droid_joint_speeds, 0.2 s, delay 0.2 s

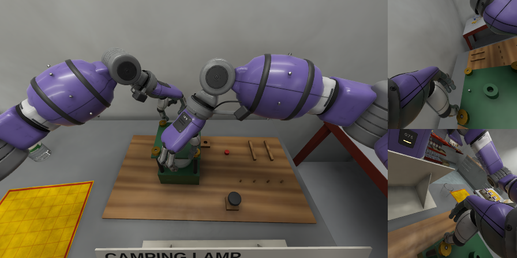R joints 108 29 -85 103 112 -70 -56, 390 30 938, 0 0 -100, -57 82 0, 37, tips 17 24 123, 24 75 126, 6 75 125, -10 40 66. L joints 93 38 -60 96 74 -68 -5, 562 71 938, 0 0 -100, -57 82 0, 37, tips 12 -23 123, 24 -75 125, 7 -76 126, -10 -40 66. Torso joints 408. Base. Head 0 47. Camera 174 0 1288, 68 0 -73, 0 -100 0

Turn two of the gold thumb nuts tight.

[-0.02, 0.02, 0.04, -0.17, 0.05, -0.11, -0.18, 0.58, -0.003, -0.012, 0.000, 0.000, 0.000, 0.000, 0.000, 0.000, 0.000, 0.000, 0.000, 0.000, -0.06, 0.15, 0.03, 0.22, 0.00, -0.01, 0.08, 0.58, 0.004, 0.014, 0.003, 0.000, 0.000, 0.000, 0.000, 0.000, 0.000, 0.000, 0.000, 0.000, 0.000, 0.000, 0.000, 0.00, 0.00, 0.00]
